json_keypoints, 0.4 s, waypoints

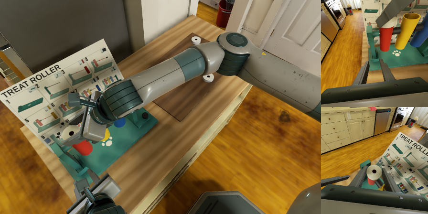R 725 252 1095, 52 51 -68, 70 -72 0, 56. L 626 314 988, 74 -1 -67, -1 -100 0, 40. Base. Camera 358 244 1623, 37 -40 -84, -73 -68 0
{"right": {"points": [661.9, 191.1, 1176.4, 698.4, 279.4, 1094.4, 751.5, 225.0, 1094.7]}, "left": {"points": [536.7, 315.0, 1068.8, 625.4, 284.0, 988.4, 626.1, 343.7, 988.4]}, "base": [0.0, 0.0, 0.000]}

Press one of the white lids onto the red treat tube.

{"right": {"points": [664.9, 191.2, 1177.1, 703.2, 274.6, 1093.1, 749.2, 227.3, 1093.0]}, "left": {"points": [537.8, 316.1, 1068.3, 626.2, 284.5, 987.8, 627.4, 344.3, 987.9]}}
